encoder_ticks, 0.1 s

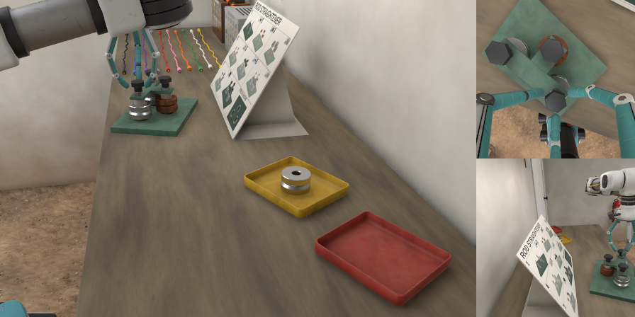R joints 110 22 -90 89 -78 95 11, 524 23 116, 0 0 -100, -55 -83 0, 43, tips 0 -28 200, 24 14 199, -25 14 199. Torso joints 253. Base. Camera 72 -1002 465, 53 71 -46, 80 -60 0
3302,2296,1023,3064,1156,3127,2177,43,0,-28,200,24,14,199,-25,14,199,253,0,0,2048

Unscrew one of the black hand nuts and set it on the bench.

3316,2296,1001,3062,1170,3113,2581,43,0,-28,200,24,14,199,-25,14,199,253,0,0,2048
